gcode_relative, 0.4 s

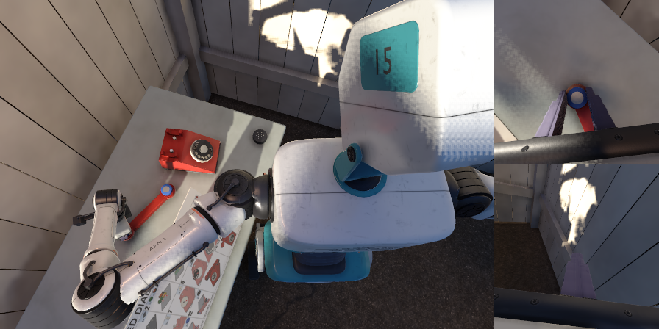R 509 -454 115, 75 45 -49, 61 -75 25, 0. L 36 650 59, -16 25 -96, 84 54 0, 37. Base. Camera -117 214 1058, 36 0 -93, -2 -100 -1

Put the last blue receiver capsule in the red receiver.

T1 G91 G1 X0.0 Y0.0 Z0.0 A0.0 B0.0 C0.0 S0.2
T2 G91 G1 X0.2 Y0.3 Z-9.8 A0.0 B0.0 C0.0 S0.0
